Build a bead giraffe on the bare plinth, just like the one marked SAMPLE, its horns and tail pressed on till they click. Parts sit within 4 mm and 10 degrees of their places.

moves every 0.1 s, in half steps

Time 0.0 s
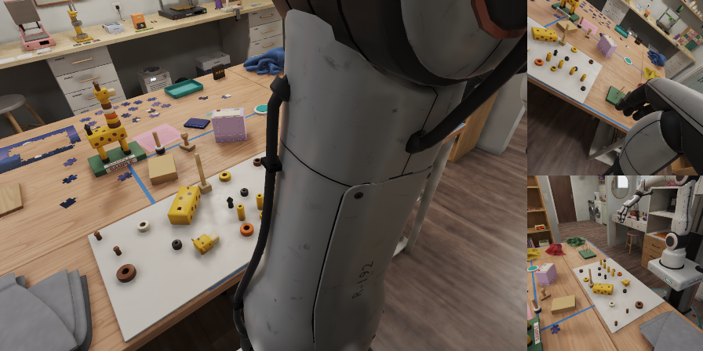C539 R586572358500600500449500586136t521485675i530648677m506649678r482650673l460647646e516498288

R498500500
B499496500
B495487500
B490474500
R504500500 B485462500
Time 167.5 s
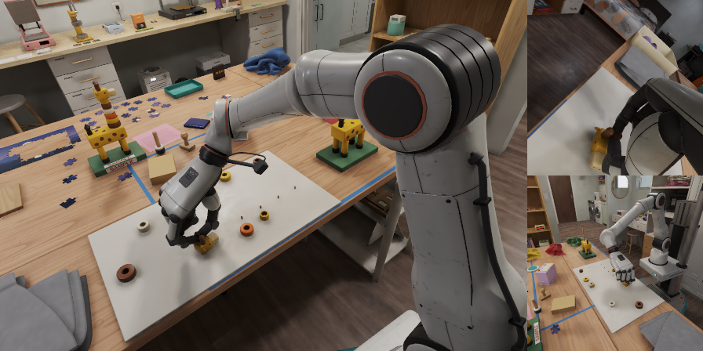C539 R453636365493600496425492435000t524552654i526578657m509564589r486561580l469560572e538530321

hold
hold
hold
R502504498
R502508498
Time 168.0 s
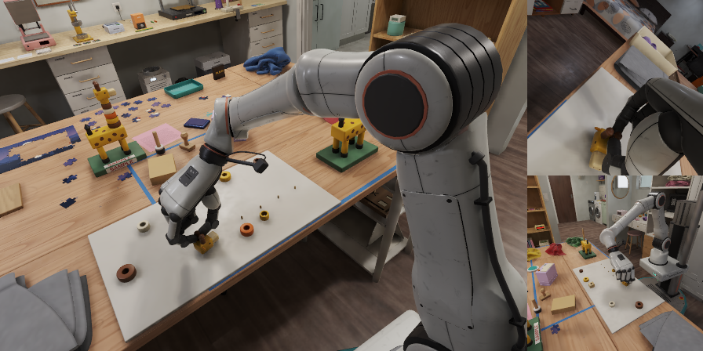C539 R453635365493600496425492435000t524552654i526578657m509564589r486561580l469560572e538530321

hold
R502500500
hold
hold
Rt501506497i501495497
Rt500499500i500499500
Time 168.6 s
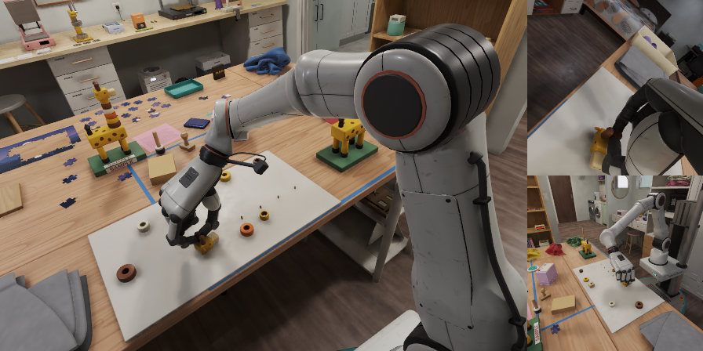C539 R453636366493600496425492435000t524552654i526578657m509564589r486561580l469560572e537530321

Ri500501500
Rt500498500i500501500
Rt500498500i500502500
Rt500497500i500503500
Rt500494500i499508499m500498506r500499502l501498504
Rm500497510r500497509l500498504
Rt500495501i499504500m500497511r500499507l501497508
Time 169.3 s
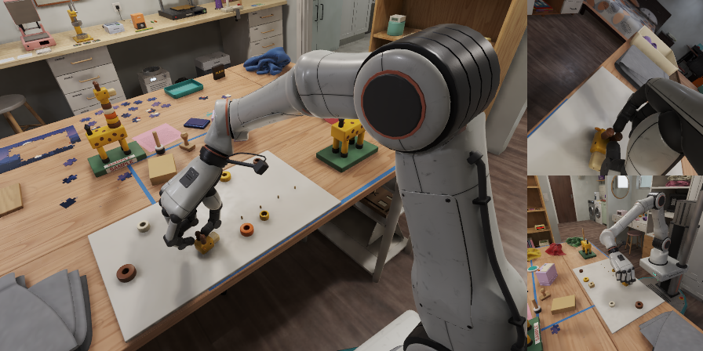C539 R453636366493600496425492435008t524545654i525587656m509562595r486559583l469558575e537530321

Rm500500509r500499504l501499504
R502492498m500501506r500500503
R502480498m500500503l500500502
R502464500t500501500m500500502r500500503
R502452500t500503500r500500503l500500502
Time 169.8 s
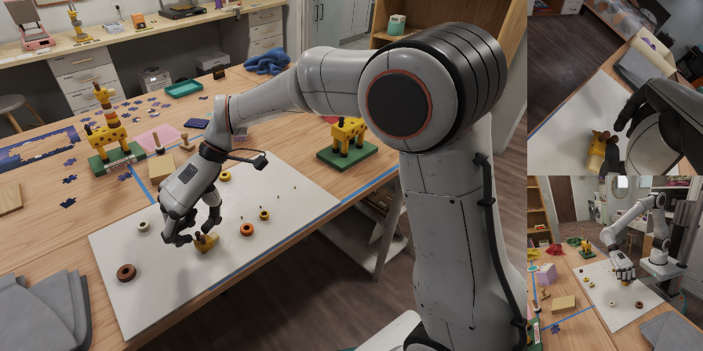C539 R453633365493600496425492435011t524542655i525588657m509561604r486558590l469557581e538529320

R502450500t500503500r500500503l501500502
R500460498r500499502l501500502
R500476498r500499502
R502488500l500499502
R502496500
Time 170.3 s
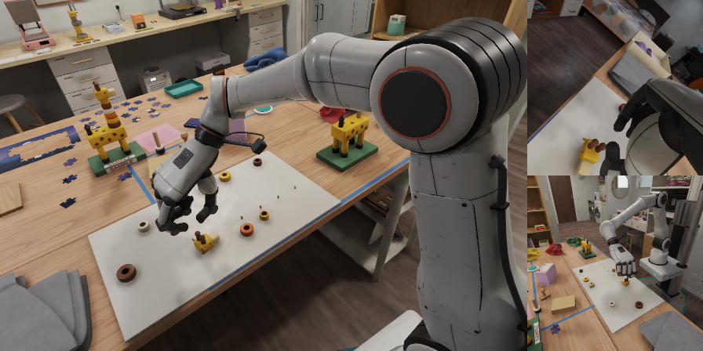C539 R453624365493600496425492435008t524545655i525588657m509561605r486557594l470556583e540528317

hold
Rl501500500
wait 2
Rt500496505i499504506m499500506
Rt500480517i497525519m498506529
Rt500459522i504545521m497536560
Rt500453514i507545511m498569562
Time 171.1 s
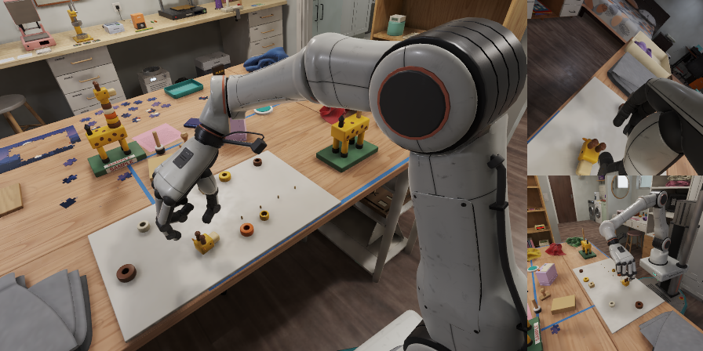C539 R453624366493600496425492435049t524523674i524618677m507569641r486557594l470556584e540528318

Rt499464503i506529501m500577537
Rt498482498i506510499m503543510
Rt498491498i504506499m503522500
hold
Rt499498499
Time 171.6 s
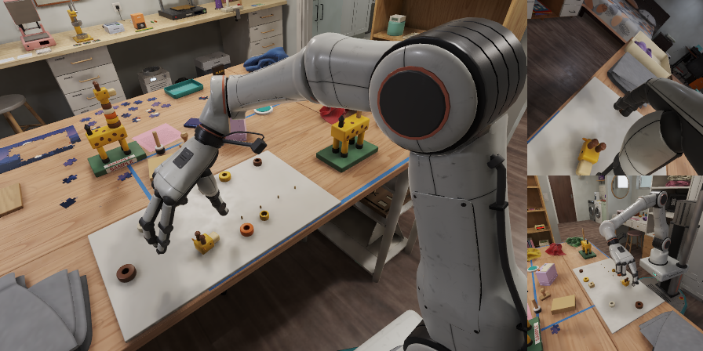C539 R453623366493600496425492435136t522484675i533647678m509648678r486557594l470556584e540528318

R502496498t499506501i500497500m500498499
R500482498t499512502i500492501m500491500
R496470496500504500500t500514502i500490500m500489500
R479472488500514500500t500510501m500488500
R461482481502524498500m500489500
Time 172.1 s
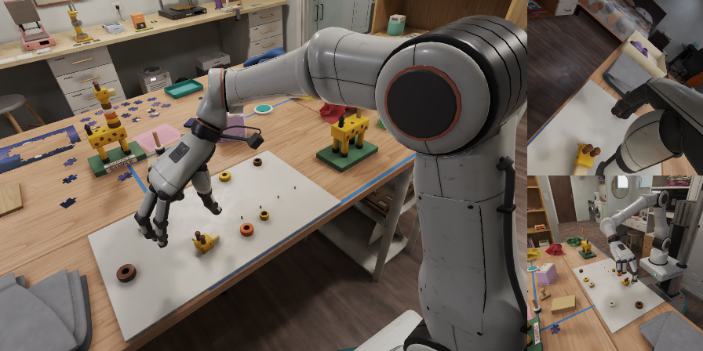C539 R452620365493600496423492437118t521497677i533634680m509638678r486557594l470556584e541527315

R450496476502530498500i501495499m500488500
R446506474500534500500t500502498i501490500m500488500
R446512472500534500500t500508499i500489500m500488500
R444512471502534500500t500510500i500490500m500488500
R442512471502534502500t500511500i500490500m500488500
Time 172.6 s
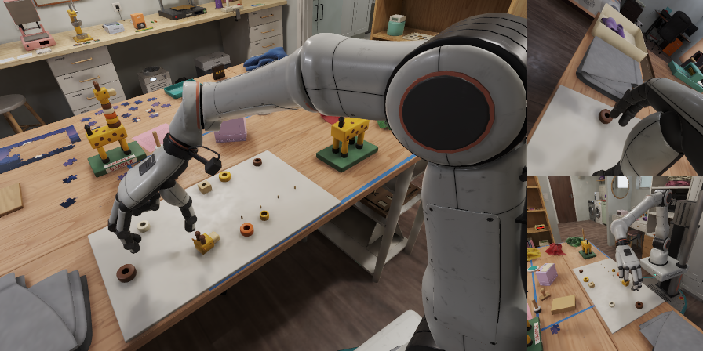C539 R436621358496600498406496465090t521508677i534622678m509617678r486557594l470556584e541526310

R444512471502534502500t500511500i500489500m500488500
R444512471502536502500t500510500i500489500m500489500
R444510473502536502500t500510500i500488500m500495500
R448510474502532500500t500510500i500494500m500497500
R454512476500528500500t500510500i500495500
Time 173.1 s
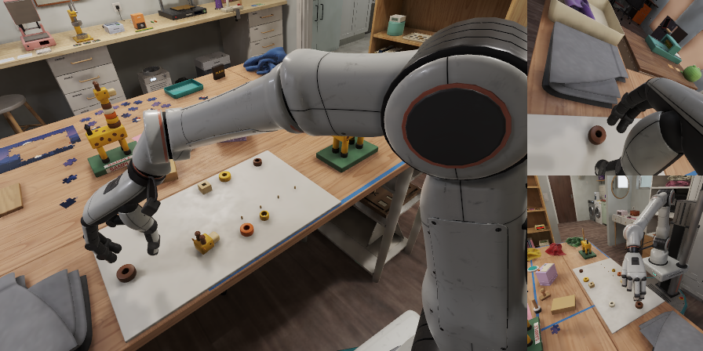C539 R421625351498600500400498496058t521524677i534604678m509603678r486557594l470556584e538526306

R465516481502520502500t500501499i500497499m500497499r500500499
R481518490502512504500t500500499i500498500m500499500r499500500
R494512496t500501500i500499500r499500500
R500504498t501508500i500497500m500497500r500500498l500500498
Rt500501501i500499500m500501500r501500500l501500500
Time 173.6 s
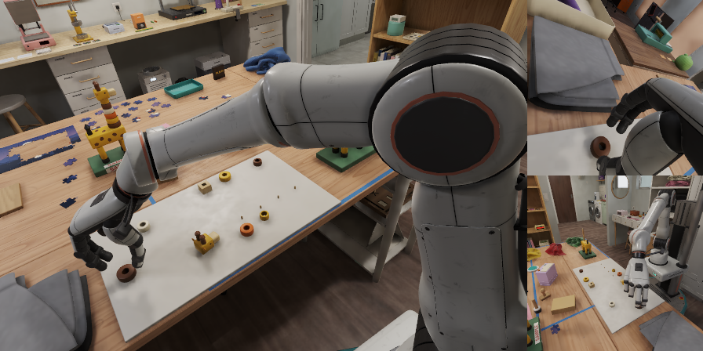C539 R416629348497600500400497507049t522530676i534601678m509601678r485557593l470556584e536527306

Rt500501500i500501500m500501500l500500501
R502500500r500500501
R500514500i500501500
R500530500
R500538498
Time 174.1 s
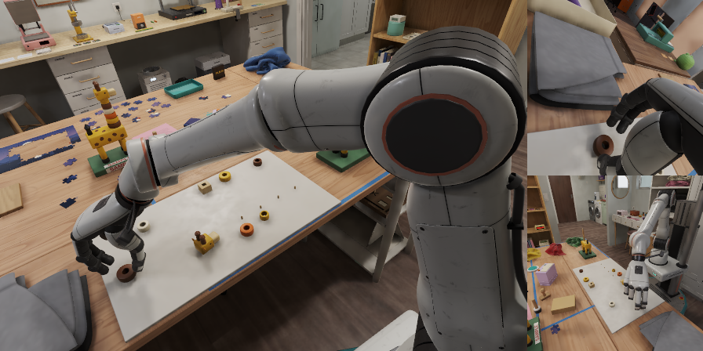C539 R415632348497600500400497507049t522531676i534602678m509602678r486557594l469556585e534527306

R502534500
R502522500
R502506500
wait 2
Rt500502500i500497500m500497500
Rt500504500i500495500m500495500
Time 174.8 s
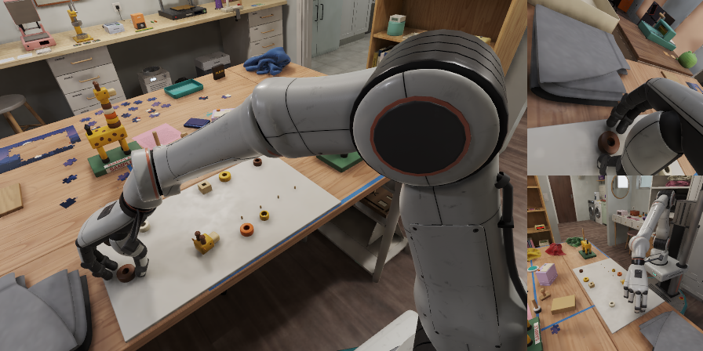C539 R415637348497600500400497507046t522532676i534600678m509600678r486557594l469556585e532528307

Ri500495500m500495500
Rt500504500i500494500m500495500
Rt500503500i500494500m500495500
Rt500504500i500494500m500495500
Rt500504500i500494500m500495500
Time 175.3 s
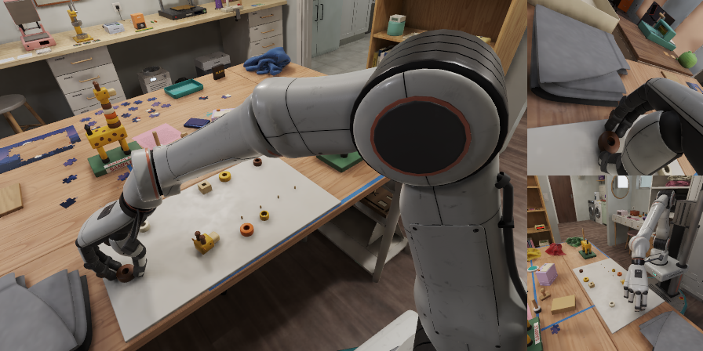C539 R415637348497600500400497507035t522536677i534592678m509592678r486557594l469556585e533528307

Rt500499500i500500499m500495500
Rt500504499i499497499m500499499l501500499
Rt500511498i499495499m500497498r500501496l501500497
R502496500t501513498i499494499r500500496l501501496
R502486500t501511498r500500496l501501496
R504474500t501511497i499493498m500494498r500500496l501501496
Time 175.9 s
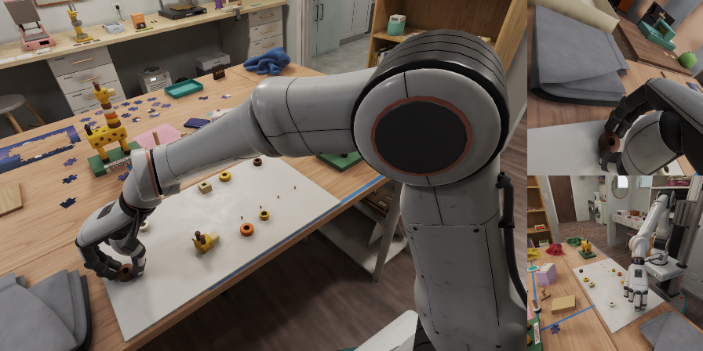C539 R415636348497600500400497507032t521537677i534591678m509591678r486557590l470556581e533528307

R513452507502502500500t501512497r500500496
R527440516500504500500r500501496l500501497
R549440534500506500500t501513497i499493498r500501496l500501497
R570456550500510498500t502515497i499492498m499494498r499501496l500501497
R584464559500512498500t502516497i499491498m499493498r499501496l500501497
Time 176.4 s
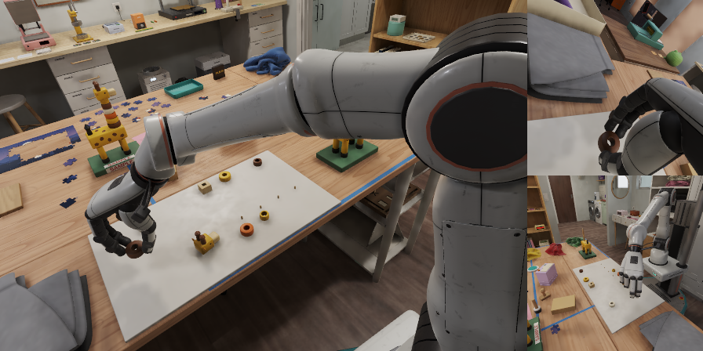C539 R425623355496600501401496512032t521537676i534591678m509590678r486558583l470558575e543525303

R586470559500512500500l500501497
R585472561500512498500r500502498l500501498
R587472561500512498500r500502498
R587472561500512498500
R587472561500512496500
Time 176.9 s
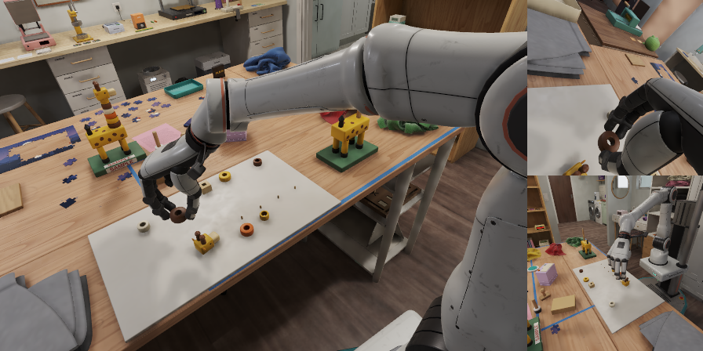C539 R445616370495600501403495522031t521538677i535591679m508589678r486560580l469560573e554523298

R587472563500514496500
R586474559500514496500
R585472561500512496500
R585472561500512498500
R585472561500512498500
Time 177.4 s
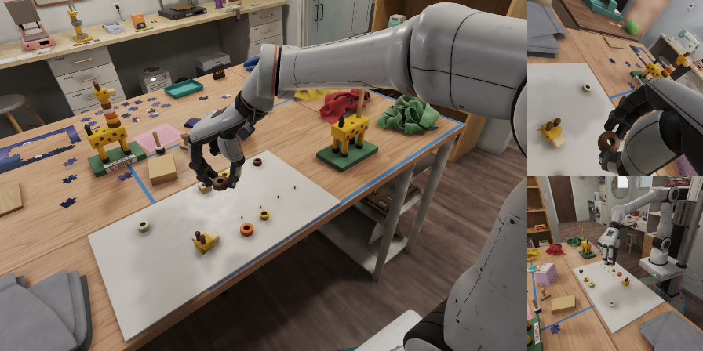C539 R470608389496600502407495535030t521538677i535591679m508589678r486560580l469560572e559522295

R585472561500512496500
R587472561500512496500
R585472561500512498500
R587472561500514498500
R585472561500514498500
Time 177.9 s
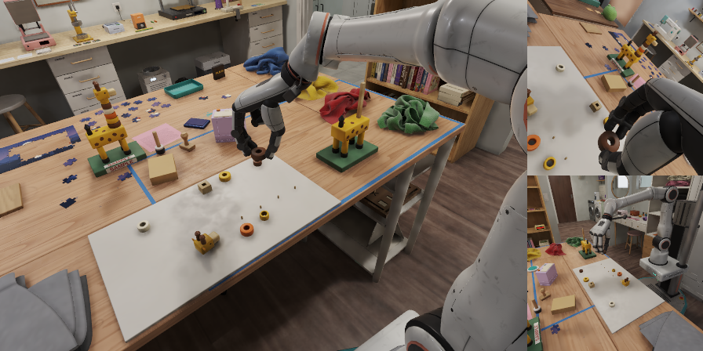C539 R493600405496600502411495546030t521538677i535591679m508588678r486560580l469560572e559522296

R585472561500512496500i498490497m500496498r499501499
R585474561500512496500
R583474561500512498500
R585472561500514498500
R587472561500514498500
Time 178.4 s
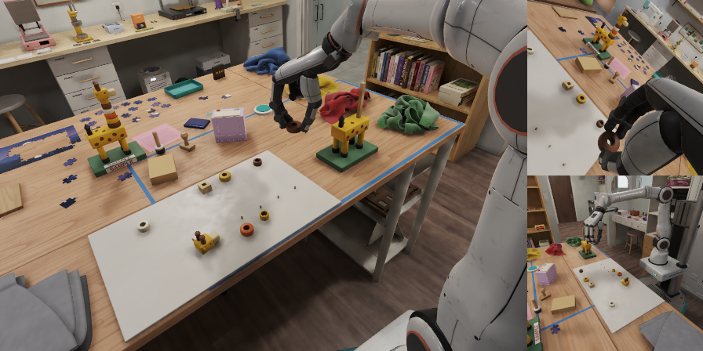C539 R516592423497600502418496557031t521538677i535591678m508589677r485561579l469560572e559523304

R584472559500512498500
R584472559500512498500
R584472559500512498500
R584472559502512498500
R582472559502512498500
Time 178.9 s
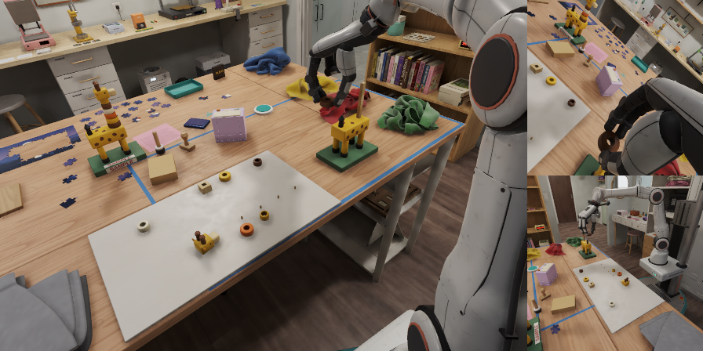C539 R539585439497600502425496566031t521538677i535591678m508590678r485561579l469560572e562526317

R584472559500514498500
R586472559500514498500
R580474557502512498500
R572476552502510498500
R553490536502508500500
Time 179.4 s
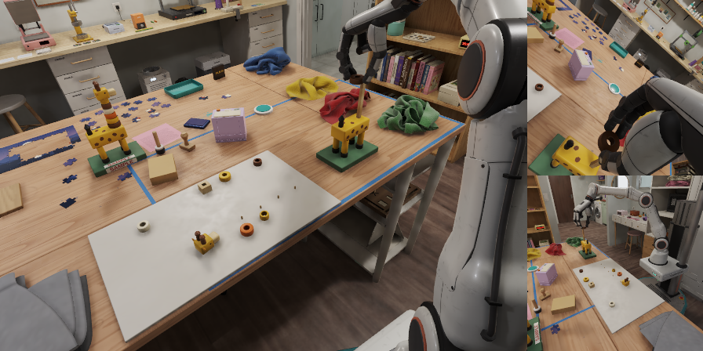C539 R560578455498600502432497574031t521538677i535591678m508590678r485561579l469560572e568533333

R532502523502506500500
R511504507
R502498500
hold
hold
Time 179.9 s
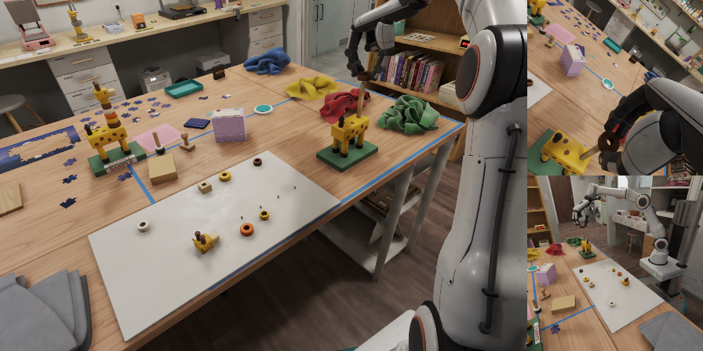C539 R565578459498600503434496575031t521538677i535591678m508590678r485561579l469560572e570534336

hold
hold
R498498498
R496498496
hold
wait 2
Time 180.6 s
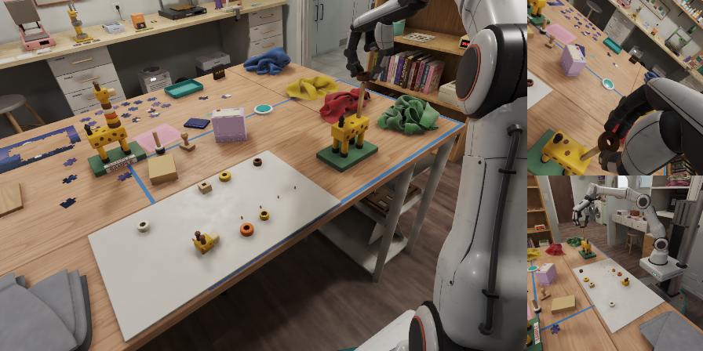C539 R564578458498600503434496575031t521538677i535591678m508590678r485561579l469560572e570534336

R500508500
R500518500
R500524500
R500526498
R500538498
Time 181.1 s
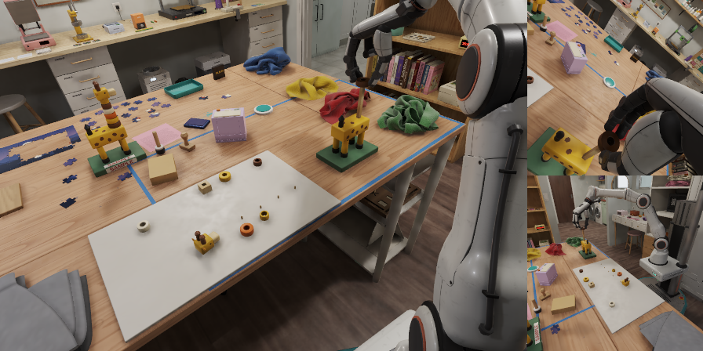C539 R564583459498600503434496575031t521538677i535591678m508590678r485561579l469560572e570534335

R500554498
R500562498
R500564498t503516496i497489497m501495499r500501500
R500564496
R500562496
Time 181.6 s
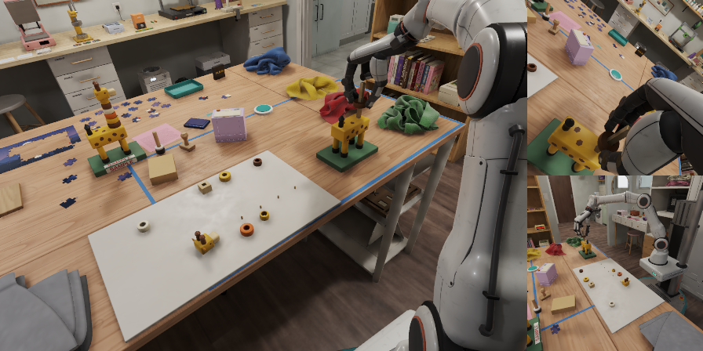C539 R564600459498600503434496575031t522538677i534591679m509590678r485561579l469560572e570534335

R500548498
R500530498
R500512498
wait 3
Rt501512497i499492497m500496498
Rt500504499i500497499m500499499
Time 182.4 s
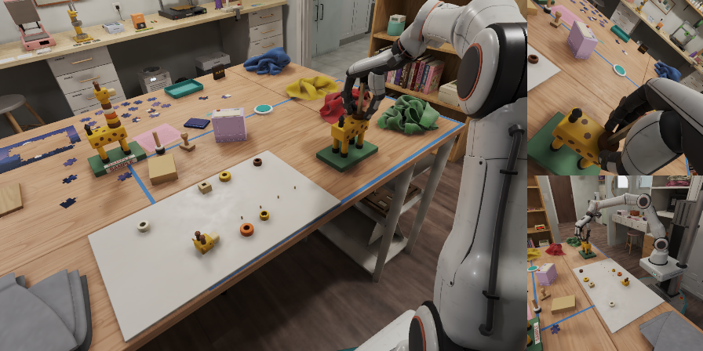C539 R564608459498600503434496575031t522538677i534591679m509590678r485561580l469560572e570534335

Rt500499500i500501500m500501500
Rt500499500i499501500m500501500
Rt500499500i499502500m500502500
Rt500498500i500502500m500503500
Rt500495500i500507500m500508500r500499502l500499502
Rt500494500i500507500m500508500r500500505l500500504
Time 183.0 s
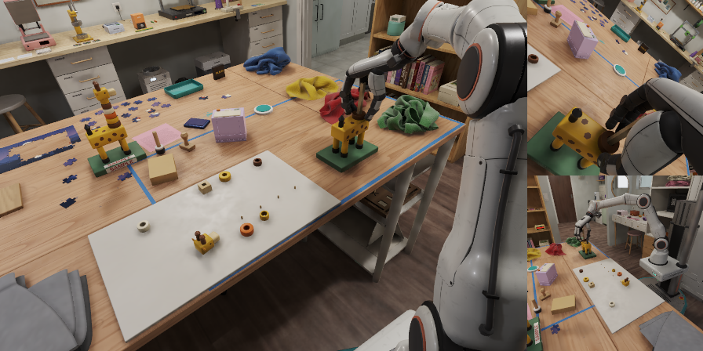C539 R564608459498600503434496575043t522532677i534597678m509597678r486560581l468559574e570534335

Rt500498500r500499506l500498505
Rt499501500r501495506l501497508
R500496498r500496506
R500480498r500499507l501498504
R498460498t500501500l501500502
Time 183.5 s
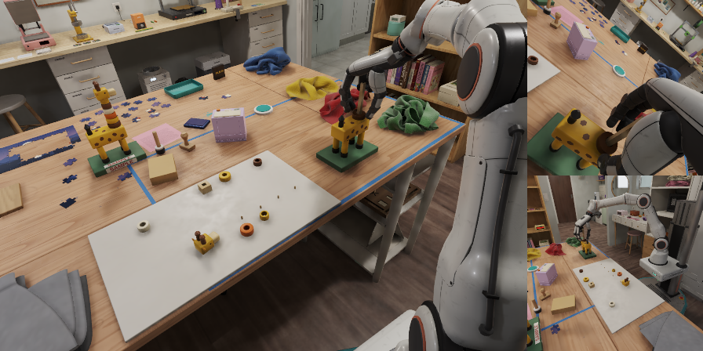C539 R564607459498600503434496575047t521532677i534601678m509601678r486556591l469556582e570534335

R496436496r500500503l501500502
R487420493r500500501
R461424487
R431446478
R412482473
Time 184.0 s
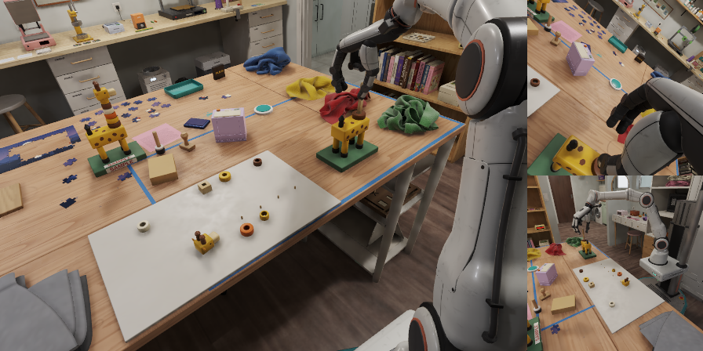C539 R554589456498600503435496575047t521533677i534601678m509601678r486557594l470556584e567531331

R406512472
R404530472
R406534472500500500500
R408536473i500499500
R408538473
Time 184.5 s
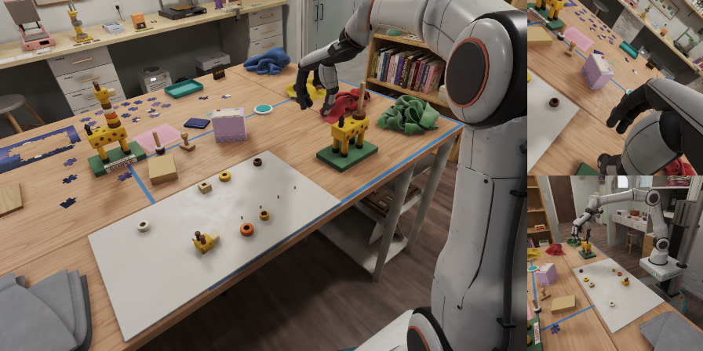C539 R530597449499600503435497576046t521533677i534600678m509601678r486557594l470556584e559528323

R408536473
R408536473
R406536472
R410538473
R410538473500500502500
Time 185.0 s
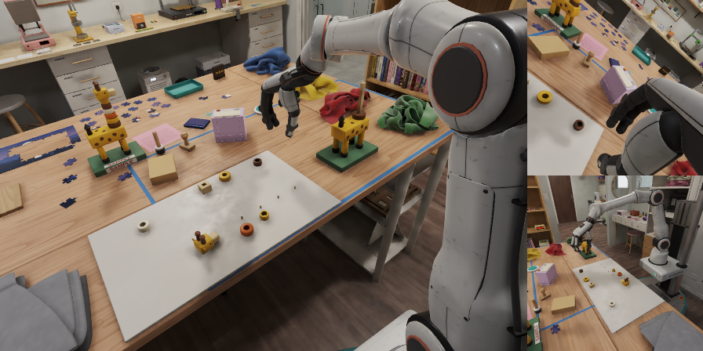C539 R505608442499600502435497576046t521533677i534600678m509601678r486557594l470556584e554527319

R406538472
R408538473
R408536473
R406536472
R408536473
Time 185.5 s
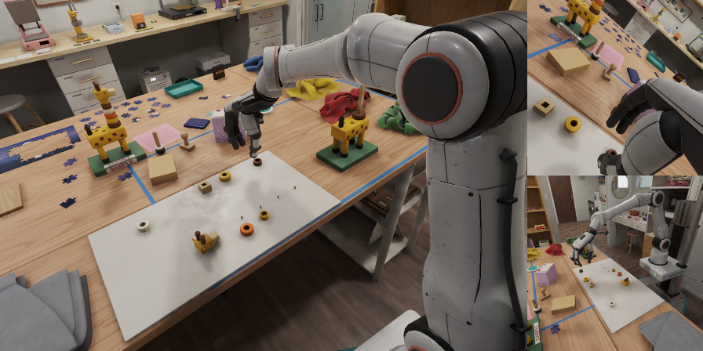C539 R477620433499600502435498576046t521533677i534600678m509601678r486557594l470556584e547528320

R414536473
R422532476
R443532483
R471528492
R492516497
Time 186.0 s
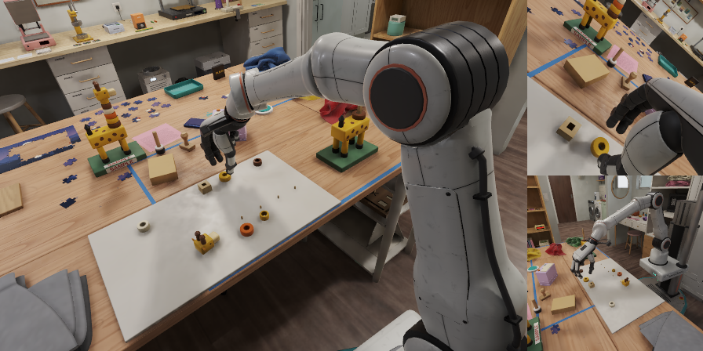C539 R462629429499600502435498576046t521533677i534600678m509601678r486557594l470556584e540530323

hold
hold
hold
hold
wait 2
R504498500
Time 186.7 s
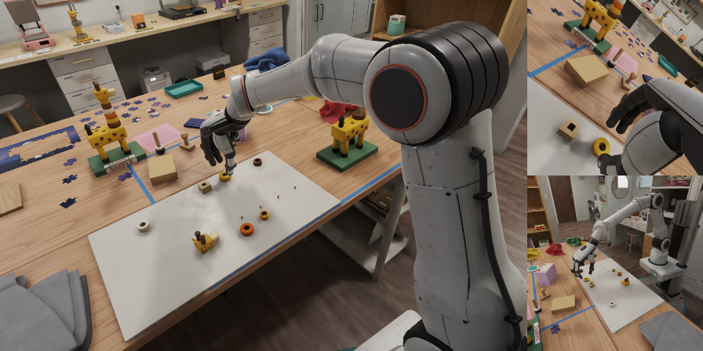C539 R462629429498600503435497576046t521533677i534600678m509601678r486557594l470556584e540530323

hold
hold
hold
R502516500
R502534500500500502500
R502542500
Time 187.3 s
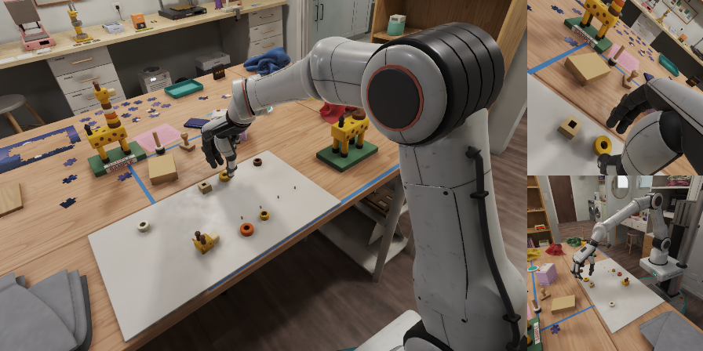C539 R462631429498600502435497576046t521533677i534600678m509601678r486557594l470556584e540531325

R502534498
R500520498
hold
hold
Rt500503500i500496500m500497500
Rt500505500i500494500m500495500
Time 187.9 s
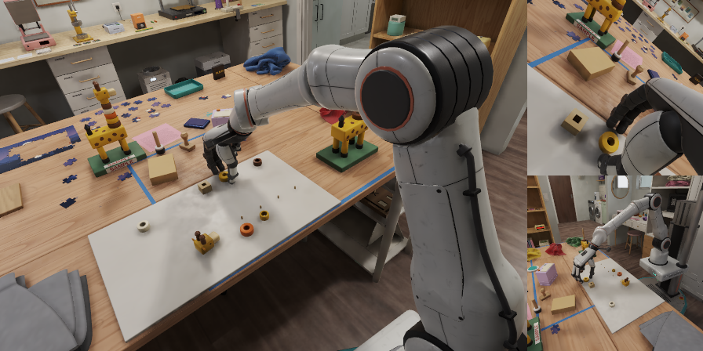C539 R462637429498600502435497576045t521532677i534599678m509600678r486557594l470556584e539532326

Ri500494500m500495500
Rt500506500i500493500m500495500
Rt500506500i500494500m500495500
Rt500506500i500493500m500495500
Rt500502500i500498500m500495500
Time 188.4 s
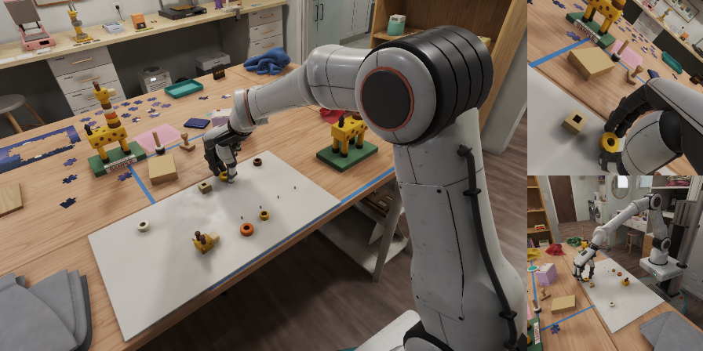C539 R462637429498600502435497576033t521537677i534590679m509592678r486557594l470556584e539532326

Ri500499499m500495500
Rm500494500
Rt501508498i499494499m500499499
Rt501514497i499492499m500497498r500501497l500500497
Rt502520496i499490498m500495497r500500496l501500496
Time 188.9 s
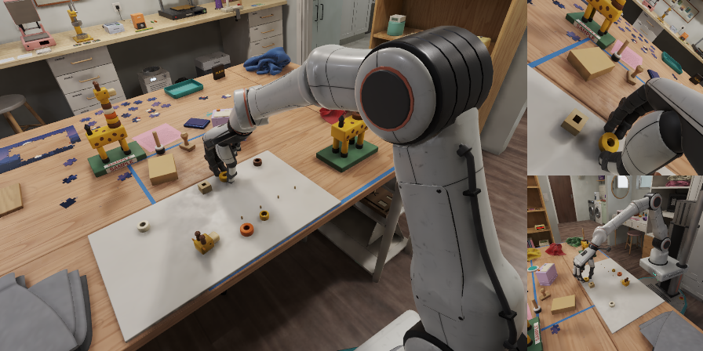C539 R462637429498600502435497576029t521537677i534588679m509588678r486557593l470556584e539532326

R502500498t502519496m499493497r500500496l501501496
R504492498i498490497r500500496l501501496
R508480501r500500496
R528466506r500501496l501501497
R551456514r500501496l500501497
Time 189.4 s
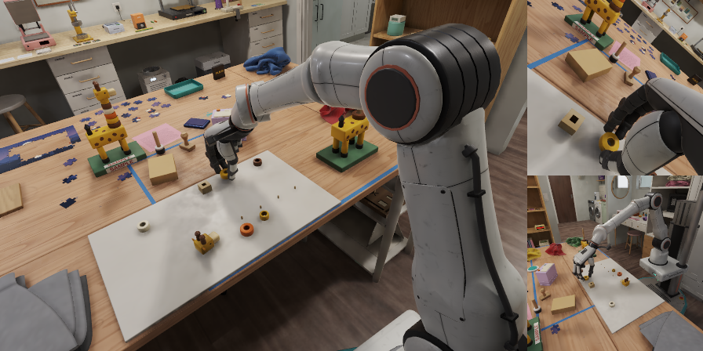C539 R464634430498600502435497576028t521539677i534588679m508588678r486557586l470557577e541531325

R575450520500502500500
R585448521500504500500r499501496l500501497
R588446523
R590446523500502500500
R590446523498504498500r500502498l500501499
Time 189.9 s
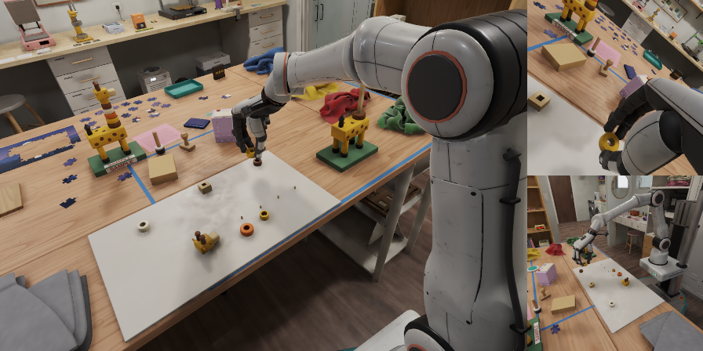C539 R486620436497600503436495577028t521539677i534588679m508588678r486559581l469559573e549527320

R590446523498504498500
R588446523500504498500
R588446523
R590444523500502498500
R588446523498504498500
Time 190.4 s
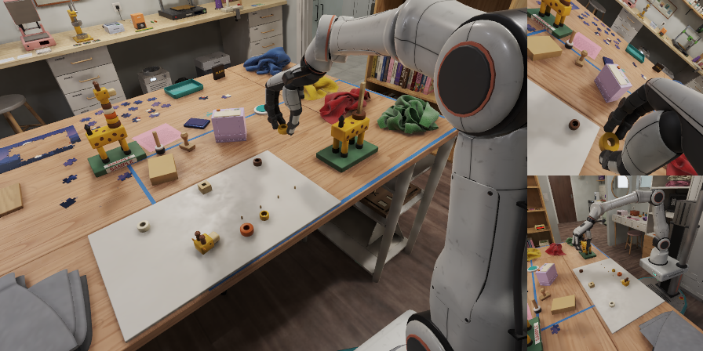C539 R510606443497600503439495579028t521539677i534588679m508588678r486560580l469560573e555526318

R590446523
R588448523500504500500
R588446523
R588446523500502498500
R588446523498504498500
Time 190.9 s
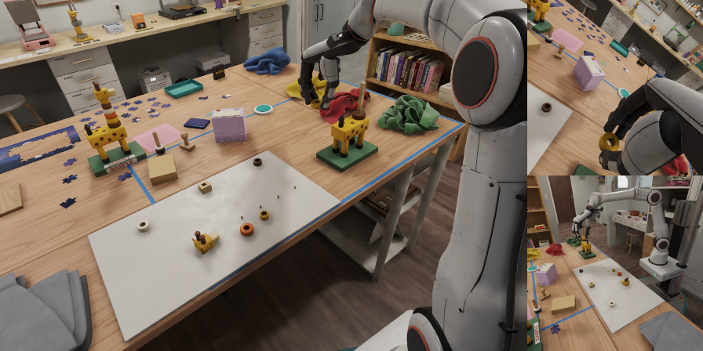C539 R534591450497600504441495581028t521539677i534588679m508588678r486560580l469560573e560527321

R588448523498504498500
R586448523
R586448523500504498500
R584452523
R575464518
